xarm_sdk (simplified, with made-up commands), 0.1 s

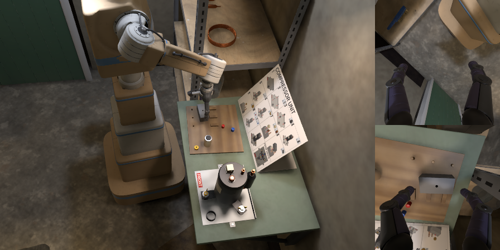R 323 -160 871, -1 0 -100, 6 100 0, 98, tips 0 -58 146, 0 57 146. L 40 356 726, 7 6 -100, -69 -72 -9, 126, tips 0 74 146, 0 -73 147. Base. Camera -41 -1059 2181, 17 52 -84, 97 -25 4
right.set_servo_cartesian([322.7, -159.6, 871.4, 179.9, -0.3, 176.8])
right.set_gripper_position(663)
right.move_thumb(0.0, -57.8, 146.4)
right.move_index(0.0, 57.1, 146.4)
left.set_servo_cartesian([39.7, 356.0, 726.4, -174.8, -0.4, -43.5])
left.set_gripper_position(850)
left.move_thumb(0.0, 74.1, 145.9)
left.move_index(0.0, -73.3, 147.0)
base.move(0.0, 0.0, 0.0)

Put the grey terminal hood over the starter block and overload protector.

right.set_servo_cartesian([321.7, -162.1, 861.2, 179.9, 0.1, 176.8])
right.set_gripper_position(669)
right.move_thumb(0.0, -57.9, 146.4)
right.move_index(0.0, 56.7, 146.2)
left.set_servo_cartesian([39.8, 356.0, 726.4, -174.8, -0.4, -43.5])
left.move_thumb(0.0, 75.0, 145.6)
left.move_index(0.0, -73.5, 147.1)
